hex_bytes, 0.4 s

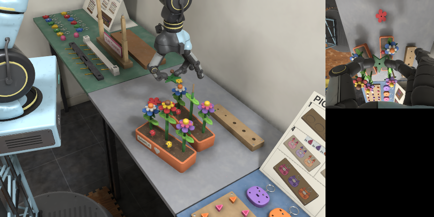R 38 584 899, 0 100 1, 90 0 44, 24, tips 0 -25 158, 30 101 174, 0 22 160, -30 101 174. Camera 794, 1 63 78, 100 -2 0

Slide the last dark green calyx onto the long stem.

5309FA6957F7806A1DF088008008008007EA807800800800800800800
